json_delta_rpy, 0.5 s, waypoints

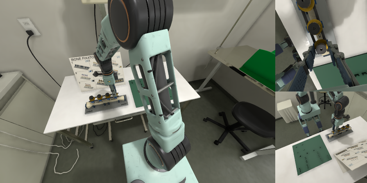R 462 171 897, 0 -2 -100, 100 -6 0, 36. Base. Camera -5 115 1422, 62 -16 -76, -26 -97 0

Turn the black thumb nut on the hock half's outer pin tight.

{"arm": {"position": {"x": 0.0, "y": 0.3, "z": -0.1}, "rotation": {"roll": 0.8, "pitch": 0.8, "yaw": 59.7}}}
